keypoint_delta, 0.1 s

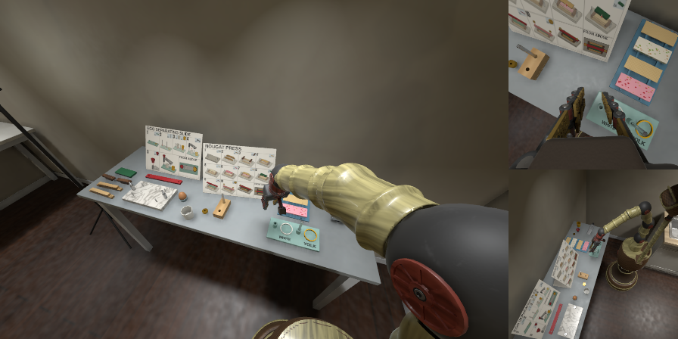R 73 637 474, -7 94 33, 97 -1 23, 37. Camera 806, 0 67 74, 100 0 0

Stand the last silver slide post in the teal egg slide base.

R454501523493500495491500503
